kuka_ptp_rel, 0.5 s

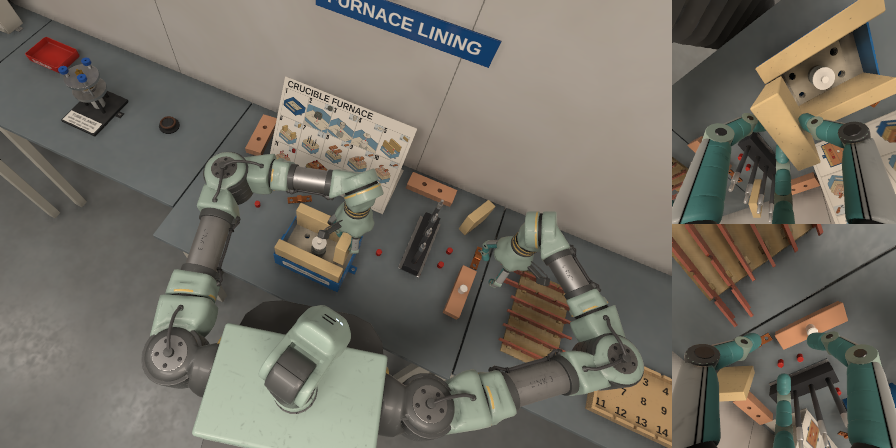R joints 87 71 -86 101 -127 110 69, 445 -442 940, 0 0 -100, -27 96 0, 60, tips 0 -38 147, 33 19 147, -33 19 146. L joints 92 8 -85 99 -125 117 127, 430 -44 986, -2 0 -100, 25 97 0, 34, tips 0 27 146, 21 -13 146, -20 -13 146. Torso joints 358. Base. Camera -28 -37 1953, 45 3 -89, 19 -98 6

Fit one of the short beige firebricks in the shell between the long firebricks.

R: PTP_REL {A1 -0.01, A2 0.02, A3 0.01, A4 0.05, A5 0.00, A6 -0.01, A7 0.03}
R: GRIP(60.5)
L: PTP_REL {A1 -1.99, A2 -0.42, A3 0.21, A4 -2.16, A5 -1.24, A6 0.65, A7 -2.16}
L: GRIP(19.5)
